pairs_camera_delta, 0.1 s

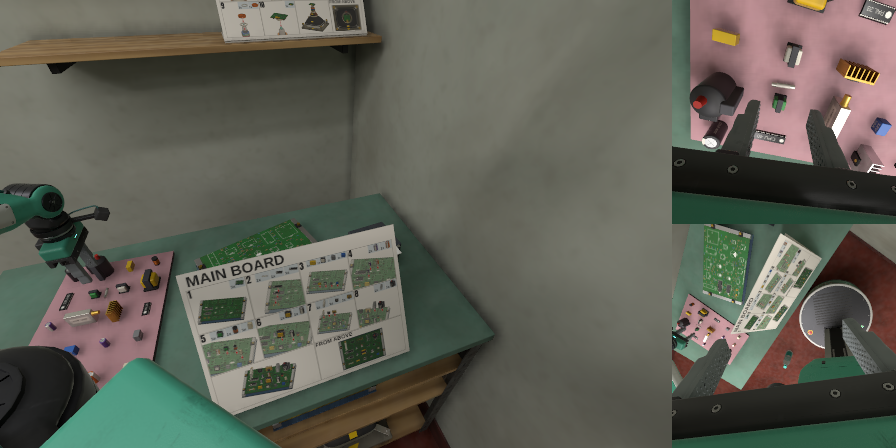R 120 -243 200, -13 65 75, 86 45 -24, 110. L -610 115 724, -1 77 64, 35 60 -72, 46. Base. Camera 1443, 0 -76 -65

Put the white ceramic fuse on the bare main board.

R: position x=+0 y=+0 z=+0 | L: position x=+0 y=+5 z=+4 rotation rx=+0.2 ry=+0.0 rz=+0.0
